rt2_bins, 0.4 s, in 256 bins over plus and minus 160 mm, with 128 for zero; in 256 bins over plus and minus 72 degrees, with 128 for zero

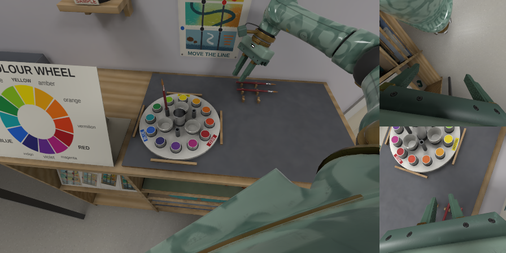R 489 -450 935, 3 41 -91, 100 -7 0, 29. L 223 275 625, 10 -2 -100, -16 99 -4, 110. Base. Head -30 55. Camera 135 -36 1346, 50 -29 -82, -50 -87 0

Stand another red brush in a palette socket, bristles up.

0 113 84 113 158 125 86 188 128 128 128 128 128 128 0 128 128 128 128 128
